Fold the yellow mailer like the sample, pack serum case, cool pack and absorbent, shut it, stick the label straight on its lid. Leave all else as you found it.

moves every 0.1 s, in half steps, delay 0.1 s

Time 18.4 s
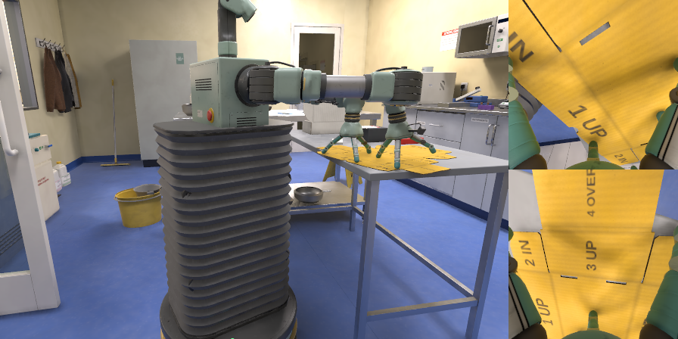C514 R635566530521598496403522506142t500391627i596555628m403556628e596500467 L596569564500600500589500545142t500609627i596444628m404445628e539504605

L498502500i500501500
Lm501501500
Rm500501500
Li499500500
Li499500500
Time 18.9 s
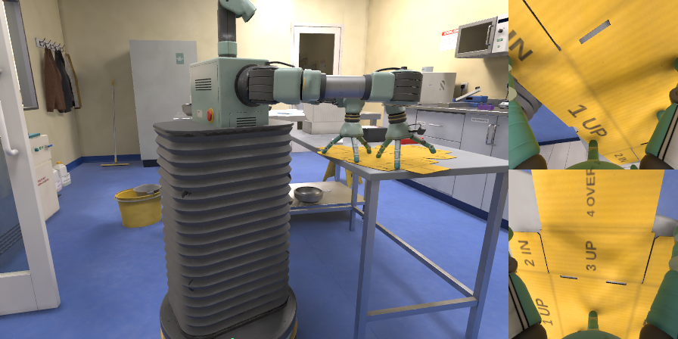C514 R635566530521598496403522506142t500391627i596555628m403556627e596500467 L596569563500600500589501545142t500609627i596445628m406446630e539504604

Rm502500501 L497502505m498499498
hold
hold
R496500501m502500501 L496502503i501499499m498499498
R481502497498504498500m502500501 L486502502502504498500i502499498m499498498
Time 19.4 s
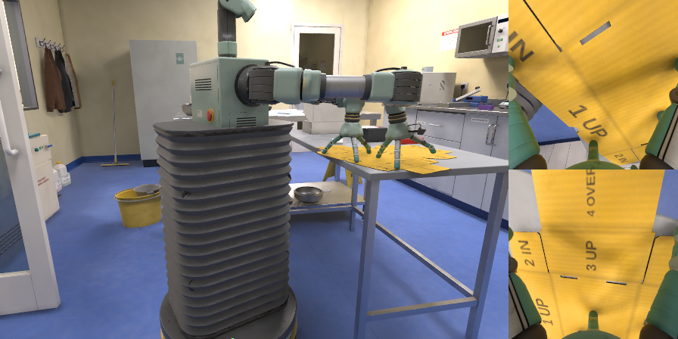C514 R635566530521598496403522506142t500391627i596555628m404555628e596500467 L595569563499600500589501545142t500609627i594446630m405446629e539504604

R464504491498508498500 L474502504502508498500m499498498
R443506486498512498500 L458502506500514498500i502499498m499498498
R429508482496514499500 L446502506500516498500
R416510480496518499500 L436502507500520498500i502498498
